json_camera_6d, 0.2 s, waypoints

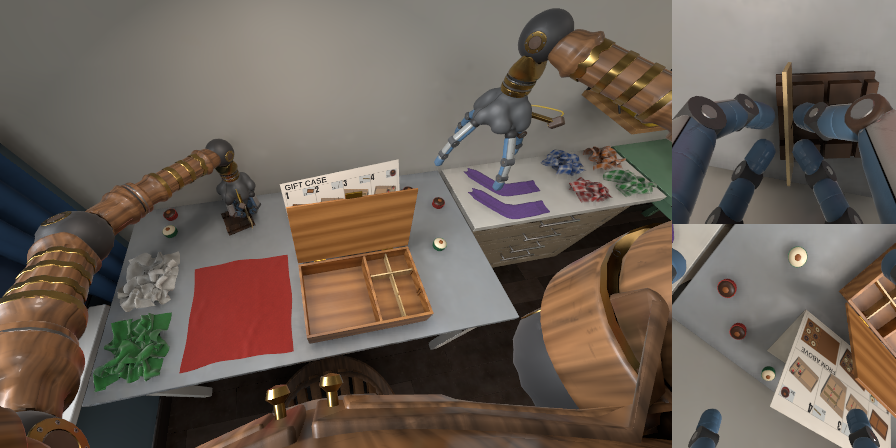R 387 -189 724, 0 56 83, -98 16 -11, 195, tips 0 -110 179, 109 0 179, 0 109 179, -109 0 179. L -354 -60 1042, 0 56 83, -33 78 -53, 30, tips 0 25 179, 24 0 179, 0 -25 179, -25 0 179. Base. Camera 910, 0 -56 -83
{"right": {"position": [0.387, -0.189, 0.724], "rotation": [0.192, 0.812, -0.551, -0.981, 0.159, -0.109], "gripper": 0.195, "thumb": [0.000, -0.110, 0.179], "index": [0.109, 0.000, 0.179], "middle": [0.000, 0.109, 0.179], "ring": [-0.109, 0.000, 0.179]}, "left": {"position": [-0.354, -0.060, 1.042], "rotation": [0.945, 0.270, -0.183, -0.326, 0.783, -0.529], "gripper": 0.030, "thumb": [0.000, 0.025, 0.179], "index": [0.024, 0.000, 0.179], "middle": [0.000, -0.025, 0.179], "ring": [-0.025, 0.000, 0.179]}, "base": [0.000, 0.000, 0.000]}

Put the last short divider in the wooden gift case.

{"right": {"position": [0.387, -0.189, 0.724], "rotation": [0.192, 0.812, -0.551, -0.981, 0.159, -0.108], "gripper": 0.195, "thumb": [0.000, -0.110, 0.179], "index": [0.109, 0.000, 0.179], "middle": [0.000, 0.109, 0.179], "ring": [-0.109, 0.000, 0.179]}, "left": {"position": [-0.355, -0.052, 1.053], "rotation": [0.951, 0.257, -0.174, -0.310, 0.787, -0.533], "gripper": 0.030, "thumb": [0.000, 0.025, 0.179], "index": [0.024, 0.000, 0.179], "middle": [0.000, -0.025, 0.179], "ring": [-0.026, 0.000, 0.179]}, "base": [0.000, 0.000, 0.000]}
